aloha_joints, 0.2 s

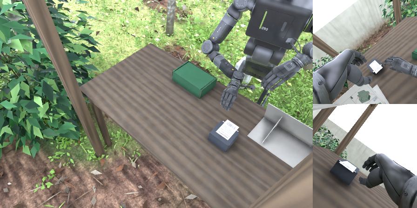R joints 26 19 -66 94 -57 -55 90, 519 -2 911, 77 10 -63, 63 8 77, 32, tips 15 25 124, 21 71 125, 4 72 125, -12 71 122, -28 73 109. L joints 89 55 -78 120 66 -58 48, 468 122 1143, 13 -21 -97, -89 41 -21, 51, tips 15 -14 124, 21 -80 125, 4 -80 125, -12 -81 122, -27 -83 109. Torso joints 376. Base. Camera 1387 126 1898, -51 -38 -77, -58 81 -1
[1.547, 0.962, -1.360, 2.098, 1.157, -1.020, 0.840, 0.54, 0.015, -0.014, 0.124, 0.021, -0.080, 0.125, 0.004, -0.080, 0.125, -0.012, -0.081, 0.122, -0.027, -0.083, 0.109, 0.459, 0.325, -1.154, 1.644, -0.993, -0.957, 1.572, 0.33, 0.015, 0.025, 0.124, 0.021, 0.071, 0.125, 0.004, 0.072, 0.125, -0.012, 0.071, 0.122, -0.028, 0.073, 0.109, 0.376, 0.000, 0.000, 0.000]

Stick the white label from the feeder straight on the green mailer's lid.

[1.547, 0.962, -1.360, 2.098, 1.159, -1.020, 0.840, 0.54, 0.015, -0.013, 0.124, 0.021, -0.080, 0.125, 0.004, -0.080, 0.125, -0.012, -0.082, 0.122, -0.027, -0.083, 0.109, 0.464, 0.131, -1.208, 1.363, -1.281, -1.043, 1.782, 0.27, 0.015, 0.031, 0.123, 0.021, 0.067, 0.125, 0.004, 0.069, 0.125, -0.012, 0.069, 0.122, -0.028, 0.071, 0.109, 0.376, 0.000, 0.000, 0.000]
